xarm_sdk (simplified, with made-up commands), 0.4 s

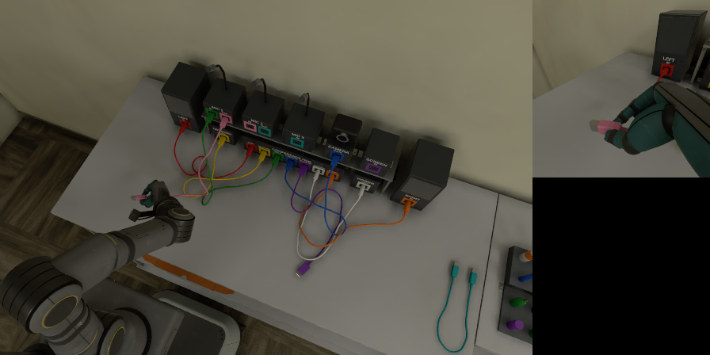R 388 99 75, -21 68 -71, 96 27 -3, 0, tips 14 31 104, 13 49 105, 6 38 53. Base. Camera 165 -349 1000, 39 17 -91, 37 -93 -1
arm.set_servo_cartesian([387.7, 99.3, 75.3, -177.3, -45.0, 103.7])
arm.set_gripper_position(1)
arm.move_thumb(13.6, 30.5, 103.8)
arm.move_index(13.5, 48.8, 105.1)
arm.move_middle(5.7, 37.6, 52.8)
base.move(0.0, 0.0, 0.0)

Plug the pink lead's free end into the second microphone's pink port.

arm.set_servo_cartesian([397.9, 40.6, 146.5, -152.9, -41.9, 74.2])
arm.set_gripper_position(0)
arm.move_thumb(16.1, 52.3, 94.2)
arm.move_index(17.6, 26.3, 94.0)
arm.move_middle(5.7, 37.6, 52.3)
base.move(0.2, 0.0, 0.0)
